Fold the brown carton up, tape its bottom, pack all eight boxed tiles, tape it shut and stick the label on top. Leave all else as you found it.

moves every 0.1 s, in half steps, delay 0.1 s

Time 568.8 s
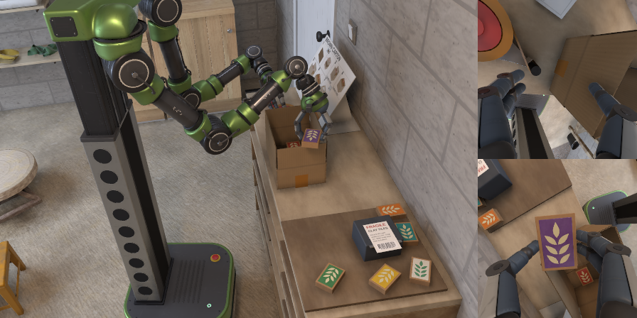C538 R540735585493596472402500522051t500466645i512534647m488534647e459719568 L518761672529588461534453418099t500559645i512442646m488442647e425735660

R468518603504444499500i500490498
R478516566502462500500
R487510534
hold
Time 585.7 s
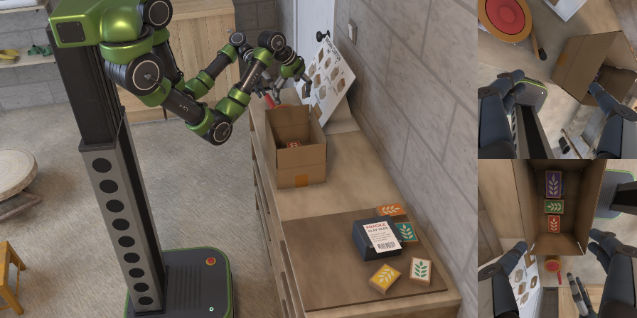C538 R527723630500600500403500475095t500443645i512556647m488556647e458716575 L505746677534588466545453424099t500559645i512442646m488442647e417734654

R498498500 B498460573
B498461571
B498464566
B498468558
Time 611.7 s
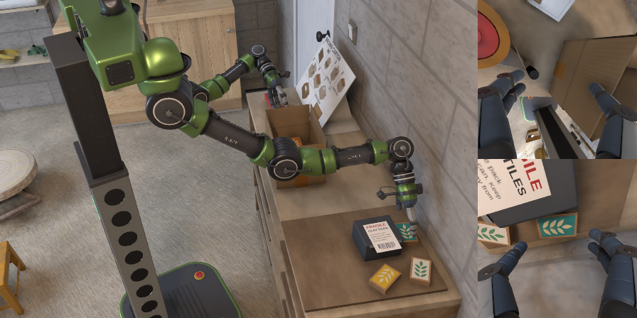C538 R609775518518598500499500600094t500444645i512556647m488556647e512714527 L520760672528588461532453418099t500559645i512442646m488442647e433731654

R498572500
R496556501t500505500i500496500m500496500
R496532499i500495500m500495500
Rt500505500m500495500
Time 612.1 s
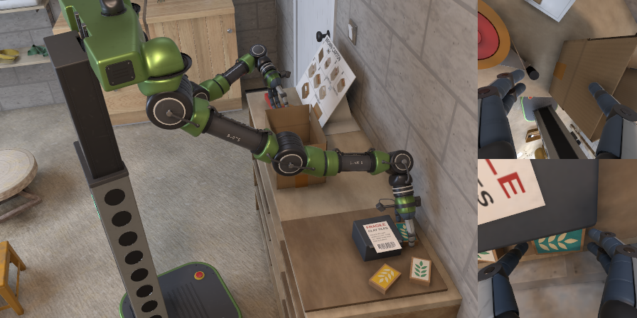C538 R609788518517598500500500600092t500445645i512554647m488554647e516710527 L521761672528588461532453418099t500559645i512442646m488442647e433731654

R496500499t500505500i500495500m500495500
Ri500495500m500495500
Rt500501500i500499500m500499500
Rt500508500i500495500m500495500
Rt500515499i500490500m500490500
R496492501t500519499i500487500m500486500
R496472501t500516499m500487500
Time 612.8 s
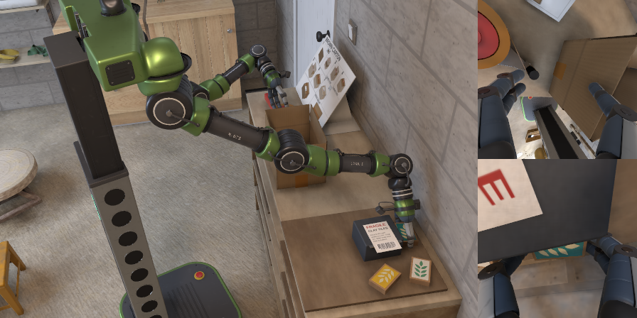C538 R609790518518598500500500600080t500452645i512549647m488549647e517708527 L520761672528588461532453418099t500559645i512442646m488442647e433731654

R496444503498498500500t500515499
R494410513498494500500t500512500i500488500m500488500
R489386532496486503500t500511500i500489500m500489500
R483380572492472503500t500510500i500490500m500490500
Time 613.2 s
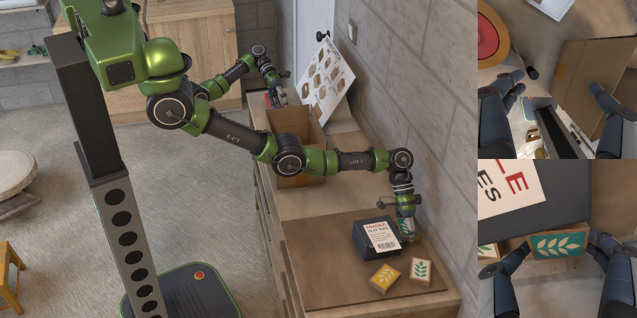C538 R609783519518598500499500600079t500453645i512549647m488549647e514712527 L521761672528588461532453418099t500559645i512442646m488442647e433731654

R475386607488458504500i500491500m500491500
R465398631488452504500
R454404639490450504500
R442410639494452503500
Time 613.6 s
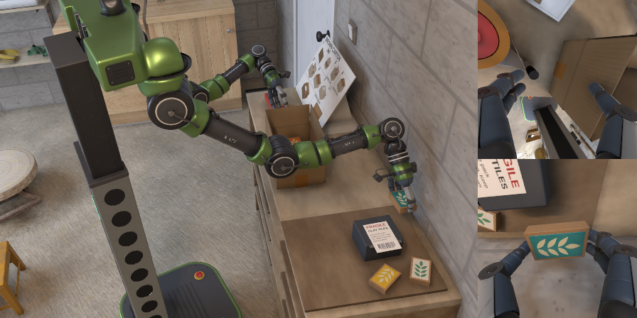C538 R606764534516599498479505598079t500452645i512549647m488549647e509717534 L520761672528588461532453418099t500559645i512442646m488442647e433731654

R434414639496454503500
R423422634498454502500
R415428634502454502500
R406438633505452503500
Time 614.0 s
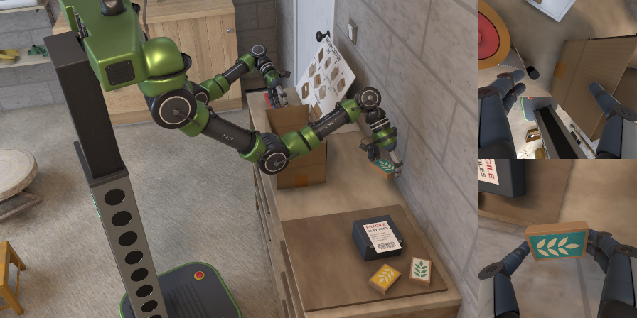C538 R596749558515599499453508588079t500452645i512549647m488549647e502722544 L520761672528588461532453418099t500559645i512442646m488442647e433731654

R400444632507452503500 L498498498
R393454627507448503500
R387462624509446503500
R380472621509440505500
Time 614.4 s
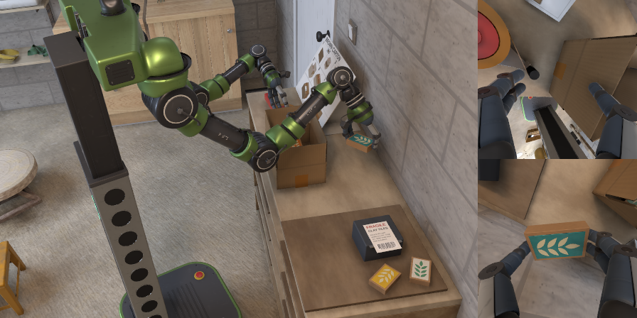C538 R580739580513599506430505571079t500452645i512549647m488549647e493726551 L520761672528588460532453418099t500559645i512442646m488442647e433731654

R375480618507436505500
R371490614507432505500
R368498611505428503500
R371506602505428503500
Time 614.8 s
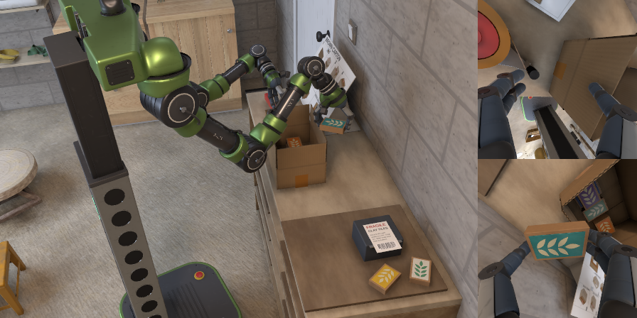C538 R559736601508599513409502541079t500452645i512549647m488549647e484730556 L520761672528588460532453418099t500559645i512442646m488442647e433731654

R379512591502430502500
R400514571502442502500
R424514553502454502500
R454508530502472502500
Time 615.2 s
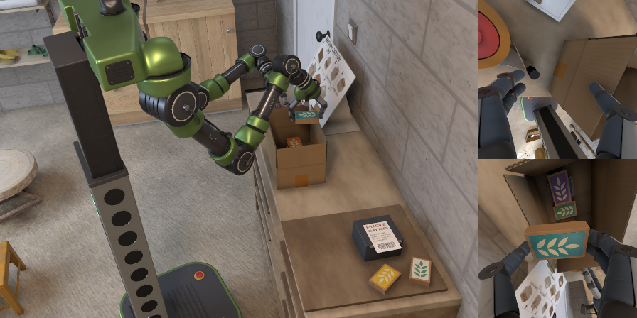C538 R538737618501599516400501502079t500452645i512549647m488549647e474734558 L520761672528588460531453418099t500559645i512442646m488442647e433731654

hold
hold
hold
hold
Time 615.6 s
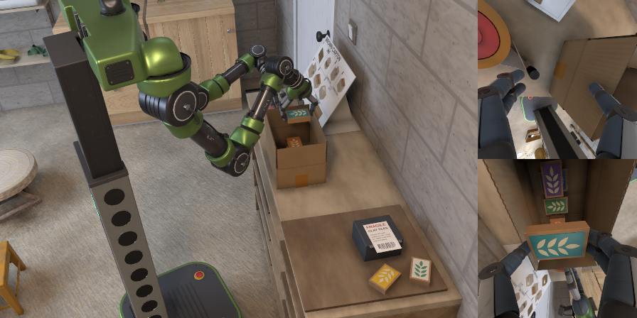C538 R533738622498599517401500490079t500452645i512549647m488549647e471735558 L520761672528588460532453418099t500559645i512442646m488442647e433731654

hold
hold
R501498496
hold
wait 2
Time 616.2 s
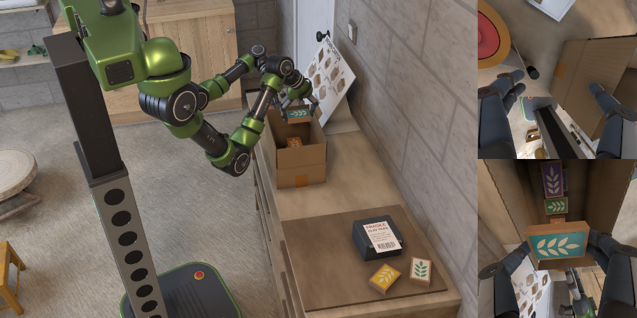C538 R533738622498599517401500490079t500452645i512549647m488549647e472735557 L520761672528588460532453418099t500559645i512442646m488442647e433731654

hold
R497518496
R497542496
R497576496
R499600496
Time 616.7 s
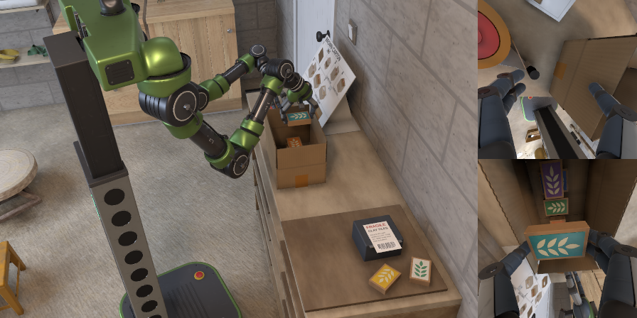C538 R533743622498599517401500490079t500452645i512549647m488549647e471736556 L520761672528588460532453418099t500559645i512442646m488442647e433731654

R499620496
R499632496
R499634496
R499628496
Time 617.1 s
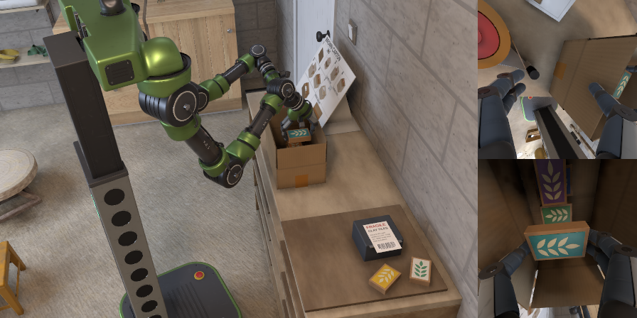C538 R533763621498599517401499490079t500452645i512549647m488549647e465740550 L520761672528588460532453418099t500559645i512442646m488442647e433731654

R497606496
R498584498
R498564498
R498550498t500508500i500493500m500493500
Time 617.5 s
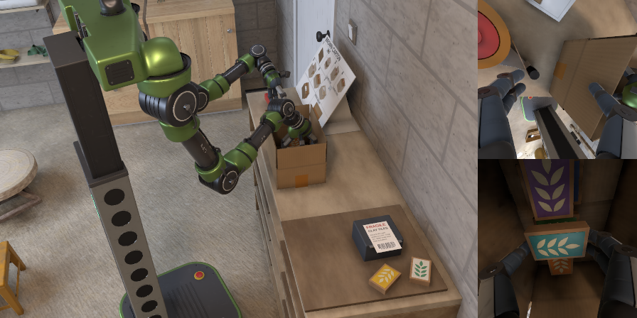C538 R533781621498599517401500490079t500452645i512549647m488549647e462743546 L520761672528588460532453418099t500559645i512442646m488442647e433731654

R500530498t500503500i500498500m500498500
Rt500499500i500501500m500501500
Rt500498500i500502500m500502500
Rt500497500i500503500m500503500
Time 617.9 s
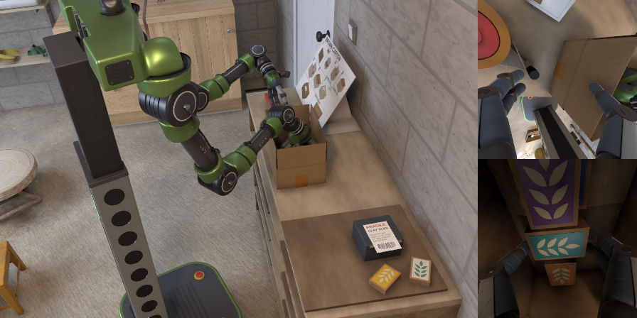C538 R533786621498599517401500490082t500451645i512550647m488550647e461743545 L520761672528588460532453418099t500559645i512442646m488442647e433731654

Rt500497500i500503500m500503500
Ri500502500m500502500
Rt500497500i500501500m500501500
R498494498t500495500i500503500m500503500
R498474498t500495500
R498444498i500503500m500503500
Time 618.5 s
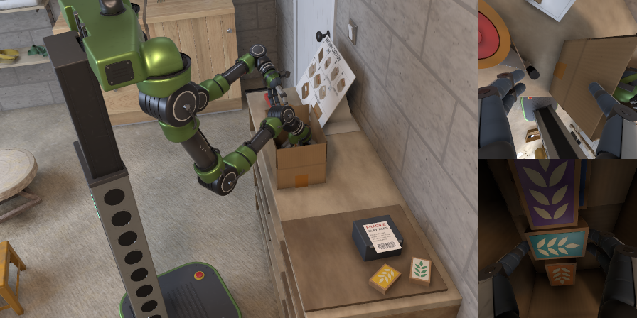C538 R533786621498599517401500490089t500446645i512553647m488553647e461743545 L520761672528588460532453418099t500559645i512442646m488442647e433731654

R500404498
R498372498
R500346498
R499336496t500499500i500501500m500501500
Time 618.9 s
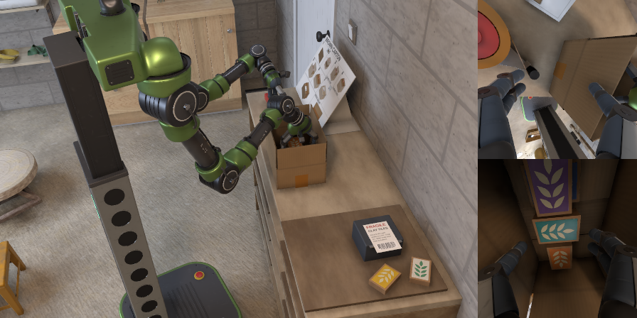C538 R533773621498598517401500490095t500443645i512556647m488556647e463742547 L520761672528588460532453418099t500559645i512442646m488442647e433731654

R505340491502506502500
R517358481507516505500i500501500m500501500
R545400452517540515500
R574446423528564524500
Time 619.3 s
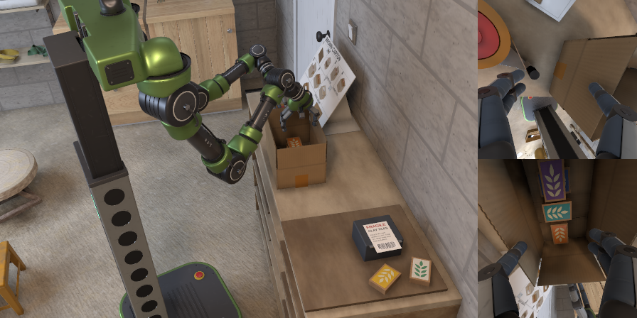C538 R534747620498598519400500493096t500442645i512556647m488556647e469738553 L520761672528588460532453418099t500559645i512442646m488442647e433731654

R599484397540588532500
R611504384548604533500
R612512382552612534500
R611516384554614532500
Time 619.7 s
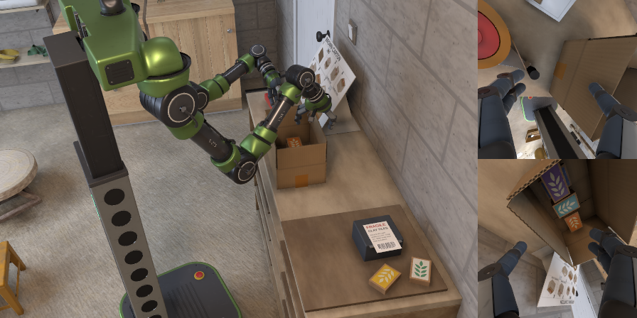C538 R549740607496591540408481535097t500442645i512556647m488556647e478736548 L520761672528588460532453418099t500559645i512442646m488442647e433731654

R607516389556616529500
R604516392557616527500
R602520392557616525500
R600524390557616525500
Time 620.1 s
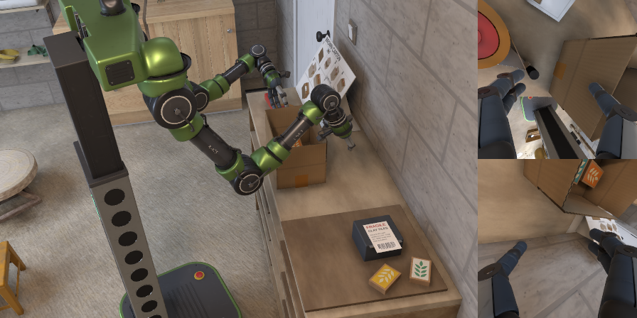C538 R568743588517575564453449572097t500442645i512556647m488556647e482737537 L520761672528588460532453418099t500559645i512442646m488442647e433731654

R597526389557616525500
R595530385557616527500
R588534382557616527500
R583540377557618529500
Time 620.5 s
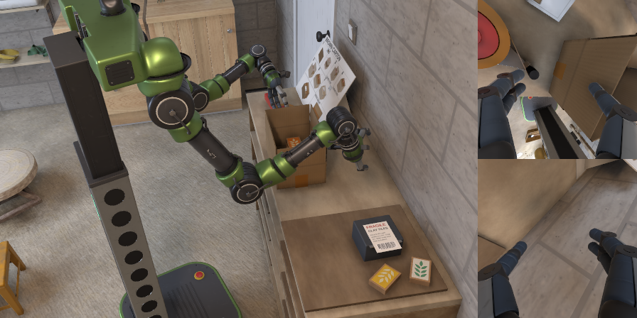C538 R586747570552558563512422562097t500442645i512556647m488556647e483738529 L520761672528588461532453418099t500559645i512442646m488442647e433731654

R576546372557618529500
R570548369556616531500
R561552364556614533500
R552554362556614535500
